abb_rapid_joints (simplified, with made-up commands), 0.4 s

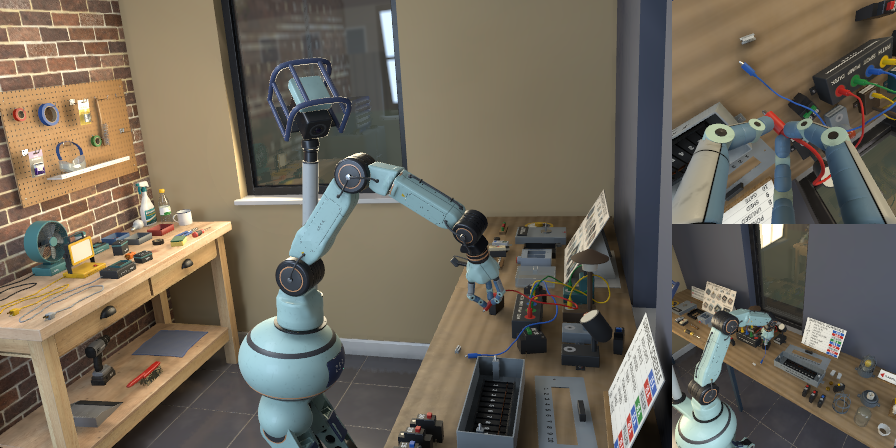R joints 6 22 93 25 54 -52, 543 30 194, 15 32 -94, 82 49 29, 11, tips 0 -22 146, 9 4 143, -9 3 144. Torso joints 289. Base. Camera 749 -1683 908, -34 90 -26, 94 33 -10
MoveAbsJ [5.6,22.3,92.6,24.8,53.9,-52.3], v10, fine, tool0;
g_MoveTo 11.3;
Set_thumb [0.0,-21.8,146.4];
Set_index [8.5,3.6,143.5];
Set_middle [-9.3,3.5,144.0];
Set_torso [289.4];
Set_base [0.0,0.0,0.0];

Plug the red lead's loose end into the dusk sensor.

MoveAbsJ [2.8,30.5,85.4,47.5,48.4,-77.1], v300, fine, tool0;
g_MoveTo 0.1;
Set_thumb [0.0,-21.0,146.1];
Set_index [-0.3,2.5,139.2];
Set_middle [-0.2,2.3,139.5];
Set_base [0.0,-0.1,0.0];
